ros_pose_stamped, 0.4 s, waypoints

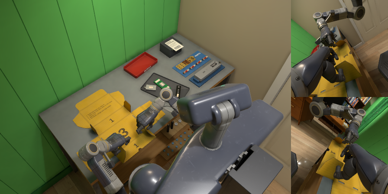R 401 -44 45, 1 26 -96, 3 96 26, 20, tips 16 23 106, 17 71 106, 6 44 71, -10 40 63, -21 39 57. L 399 96 45, 1 -26 -96, -4 96 -27, 20, tips 16 -23 106, 17 -71 106, 6 -44 72, -10 -40 64, -21 -39 58. Base. Camera -107 391 1147, 48 -42 -77, -67 -74 -1
right_pose: {position: {x: 0.4005, y: -0.0442, z: 0.0454}, orientation: {x: 0.015, y: 0.991, z: 0.133, w: 0.002}}
right_gripper: {position: 0.0198}
right_thumb: {thumb_x: 0.0160, thumb_y: 0.0226, thumb_z: 0.1056}
right_index: {index_x: 0.0169, index_y: 0.0713, index_z: 0.1064}
right_middle: {middle_x: 0.0063, middle_y: 0.0437, middle_z: 0.0714}
right_ring: {ring_x: -0.0096, ring_y: 0.0401, ring_z: 0.0633}
right_little: {little_x: -0.0211, little_y: 0.0391, little_z: 0.0572}
left_pose: {position: {x: 0.3988, y: 0.0965, z: 0.0452}, orientation: {x: -0.020, y: 0.991, z: -0.134, w: 0.002}}
left_gripper: {position: 0.0198}
left_thumb: {thumb_x: 0.0160, thumb_y: -0.0227, thumb_z: 0.1056}
left_index: {index_x: 0.0169, index_y: -0.0713, index_z: 0.1062}
left_middle: {middle_x: 0.0064, middle_y: -0.0436, middle_z: 0.0718}
left_ring: {ring_x: -0.0098, ring_y: -0.0399, ring_z: 0.0637}
left_little: {little_x: -0.0212, little_y: -0.0394, little_z: 0.0577}
base: {forward: 0.0000, left: 0.0000, turn_left: 0.000}

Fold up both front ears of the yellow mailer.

right_pose: {position: {x: 0.3992, y: -0.0288, z: 0.0126}, orientation: {x: 0.015, y: 0.996, z: 0.091, w: 0.003}}
right_gripper: {position: 0.0153}
right_thumb: {thumb_x: 0.0169, thumb_y: 0.0259, thumb_z: 0.1054}
right_index: {index_x: 0.0169, index_y: 0.0684, index_z: 0.1065}
right_middle: {middle_x: 0.0063, middle_y: 0.0437, middle_z: 0.0696}
right_ring: {ring_x: -0.0096, ring_y: 0.0411, ring_z: 0.0613}
right_little: {little_x: -0.0211, little_y: 0.0401, little_z: 0.0552}
left_pose: {position: {x: 0.3980, y: 0.0806, z: 0.0132}, orientation: {x: -0.020, y: 0.995, z: -0.093, w: 0.000}}
left_gripper: {position: 0.0161}
left_thumb: {thumb_x: 0.0165, thumb_y: -0.0262, thumb_z: 0.1054}
left_index: {index_x: 0.0171, index_y: -0.0690, index_z: 0.1069}
left_middle: {middle_x: 0.0064, middle_y: -0.0436, middle_z: 0.0688}
left_ring: {ring_x: -0.0098, ring_y: -0.0409, ring_z: 0.0617}
left_little: {little_x: -0.0206, little_y: -0.0394, little_z: 0.0558}
base: {forward: -0.0002, left: 0.0002, turn_left: 0.000}
